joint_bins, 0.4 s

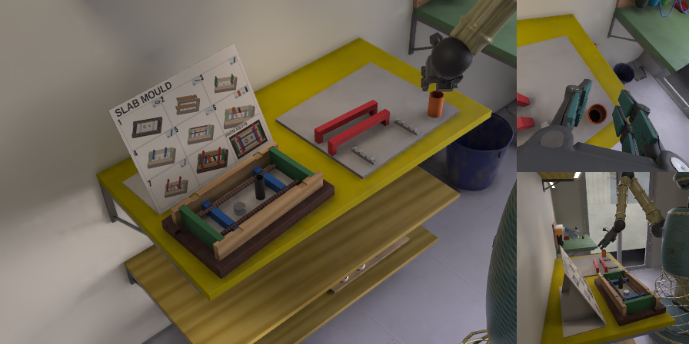R joints 163 30 10 142 79 64 138, 544 -379 109, 36 -57 -74, -84 -54 0, 47. Torso joints 403. Base. Camera -64 958 1141, 50 -54 -68, -77 -63 -7

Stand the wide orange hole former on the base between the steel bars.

117 128 128 129 117 128 140 108 128 128 128 128
